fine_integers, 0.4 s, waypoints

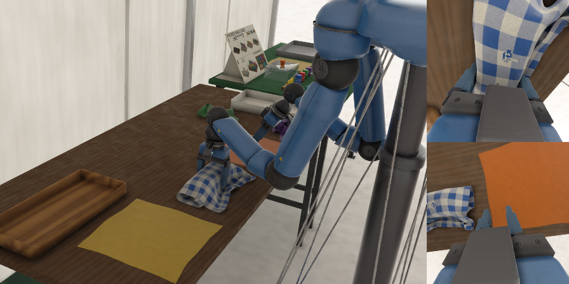R 376 -245 914, 50 -3 -87, -7 -100 0, 36. L 455 -3 828, 1 0 -100, -100 8 -1, 81. Base. Camera -81 1452 1632, 32 -86 -40, -92 -38 7
37569,-24462,91396,30179,-1032,8060,3568,45479,-316,82800,-21212,23090,-61,8105,0,0,0

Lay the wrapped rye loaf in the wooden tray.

37539,-24456,91426,30177,-1033,8067,3568,46244,-280,86455,-20830,22684,-890,7826,13,-1,0
